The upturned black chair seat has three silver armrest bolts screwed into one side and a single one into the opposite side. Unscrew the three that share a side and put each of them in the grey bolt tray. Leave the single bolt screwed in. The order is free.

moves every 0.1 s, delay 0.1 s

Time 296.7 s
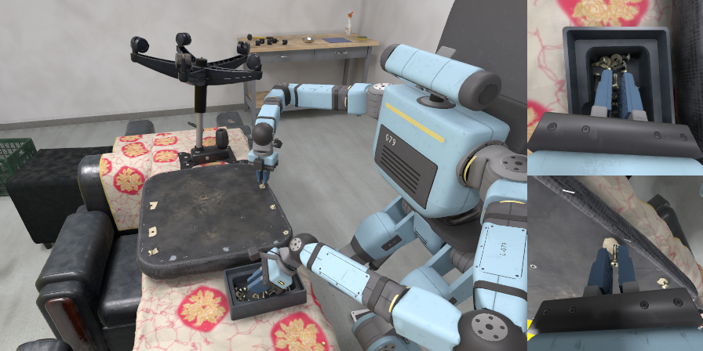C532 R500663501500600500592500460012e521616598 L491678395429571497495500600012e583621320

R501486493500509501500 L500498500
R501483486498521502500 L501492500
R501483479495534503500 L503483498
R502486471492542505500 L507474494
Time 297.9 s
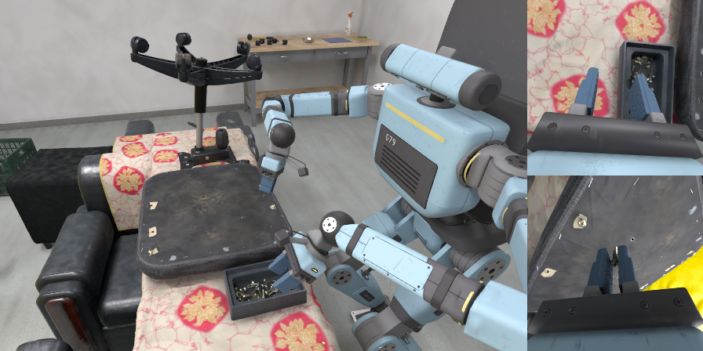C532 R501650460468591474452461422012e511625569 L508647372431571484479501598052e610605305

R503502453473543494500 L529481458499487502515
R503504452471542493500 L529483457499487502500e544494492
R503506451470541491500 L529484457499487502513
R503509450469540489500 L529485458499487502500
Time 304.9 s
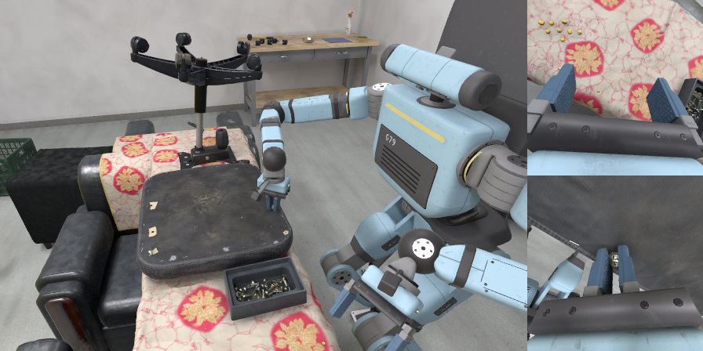C532 R508669469500600501401500517012e510625569 L537633331438564455442500581094e652605301

R500500499500442500500
R500500499500442500500
R500500499500443500500
R500500499500443500500
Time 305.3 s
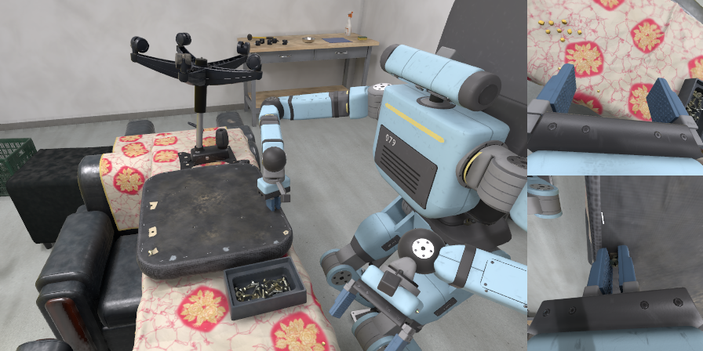C532 R508669469500600500425500434012e510621569 L537633331438564455442500581094e652605301

R500500500500442500500
R500500500500442500500
R500500500500442500500
R500499500500442500500
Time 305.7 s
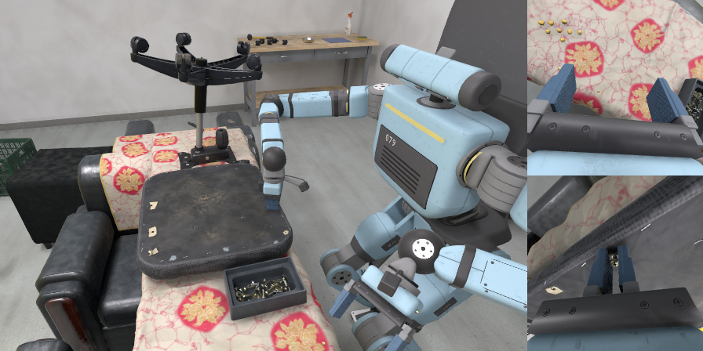C532 R507669469500600500505500400012e509619569 L537633331438564455442500581094e652605301

R500499500500443500500
R500499500500442500500
R500498500500442500500
R500498500500447500500e499491499
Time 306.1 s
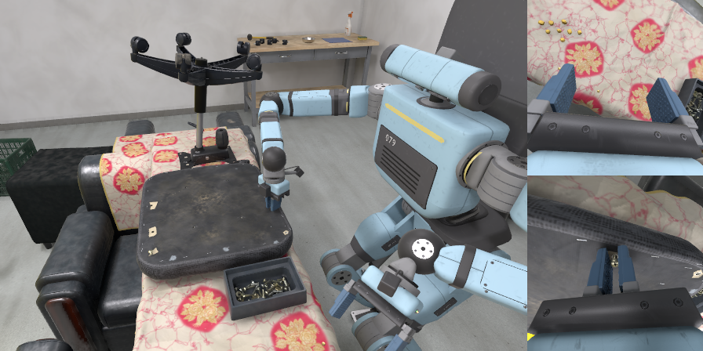C532 R508669469500600500581500442012e509616569 L537633331438564455442500581094e652605301

R500498500500467500500
hold
hold
R500498500500500500500
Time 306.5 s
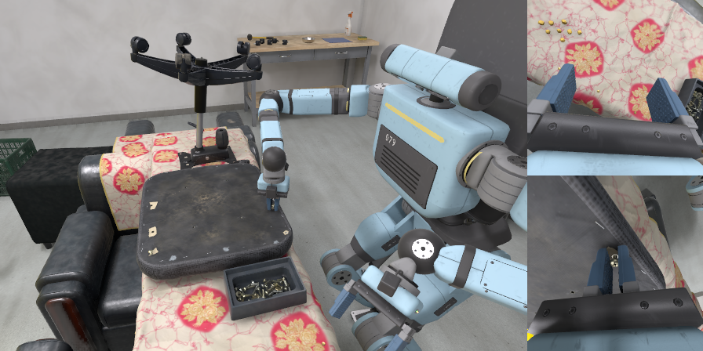C532 R508669469500600500598500479012e509615569 L537633331438564455442500581094e652605301

R500498500500500500510
R500499500500504500500
R500500500500511500500
R500501500500530500500
R500501500500548500500
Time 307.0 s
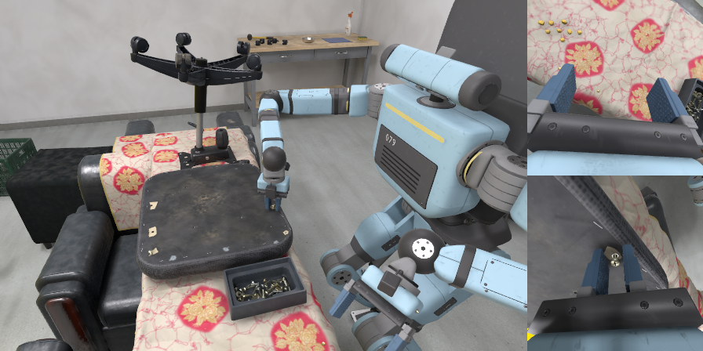C532 R508669469500600500594500465022e509615568 L537633331438564455442500581094e652605301

R500501501500555500500
R500501501500557500500
R500500500500557500500
R500500499500557500500
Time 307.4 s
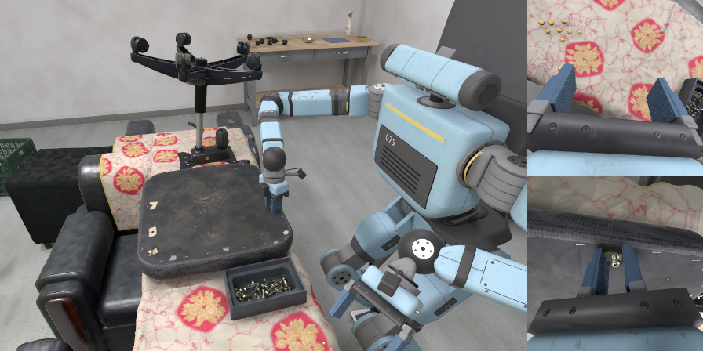C532 R507669469500600500535500406022e509618569 L537633331438564455442500581094e652605301

R500500500500557500500
R500500500500557500500
R500500500500557500500e501505501
R501500500500557500500
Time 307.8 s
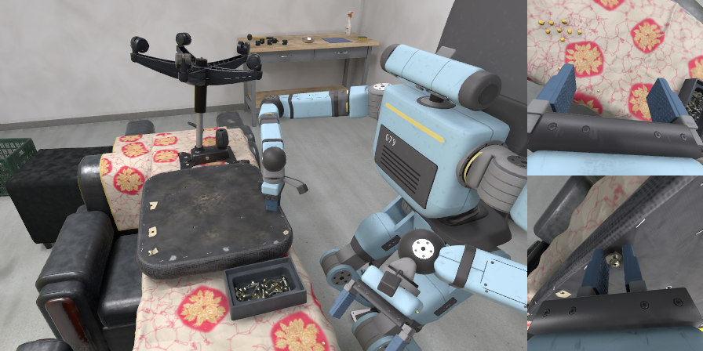C532 R507669469500600500449500414022e510621569 L537633331438564455442500581094e652604301

R500500500500557500500 L500500500
R500501500500557500500
R500500500500557500500
R500500500500557500500
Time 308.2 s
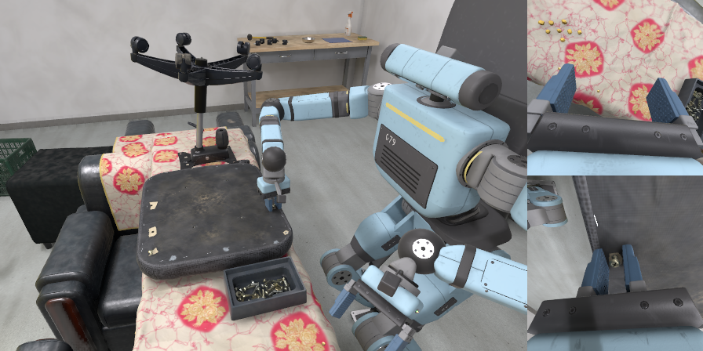C532 R508669469500600500401500485022e511625569 L537633331438564455442500581094e652604301

R500500500500557500500e501505500
R500500500500557500500
R500500500500556500500
R500500500500557500500
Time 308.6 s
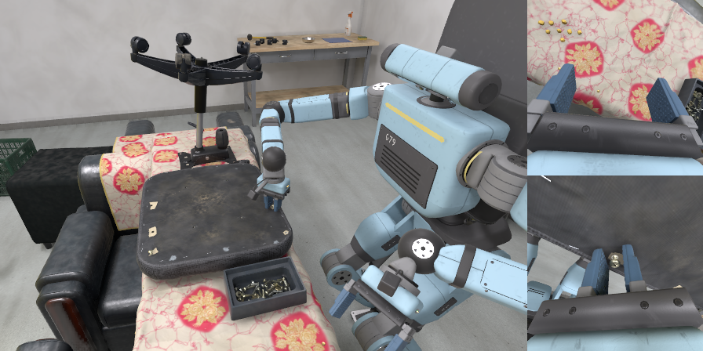C532 R508669469500600500426500567022e511628569 L537633331438564455442500581094e652604301

R500500500500557500500
R500500500500557500500
R500501500501557500500
R500501500501557500500
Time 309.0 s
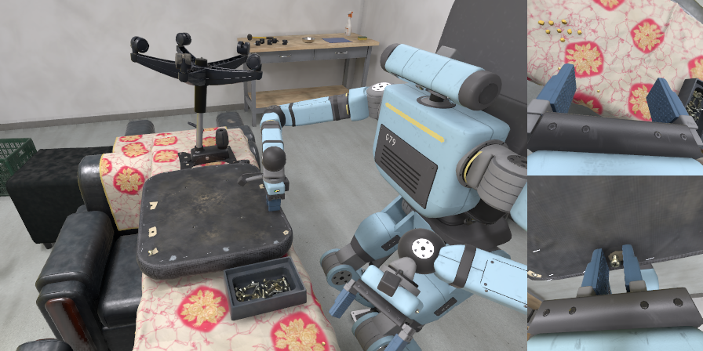C532 R508669469500600500505500600022e512633568 L537633331438564455442500581094e652604301

R500500500500557500500
R500500500500557500500
R500500500500556500500
R501500500500552500478e502508498
